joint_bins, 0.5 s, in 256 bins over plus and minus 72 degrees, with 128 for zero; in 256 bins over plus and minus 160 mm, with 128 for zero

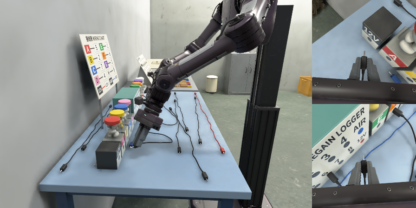R joints 36 7 -67 67 -28 -84 -51, 527 -31 82, 41 -36 -84, -67 -74 0, 13. L joints 39 59 -73 81 -31 -45 -49, 524 439 72, 40 37 -84, 68 -73 0, 13. Torso joints 915. Base. Camera 407 1150 462, 6 -95 -31, -100 -6 0

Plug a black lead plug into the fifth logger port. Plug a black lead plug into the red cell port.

137 125 113 128 123 144 115 0 131 138 119 136 144 149 94 0 127 128 128 128
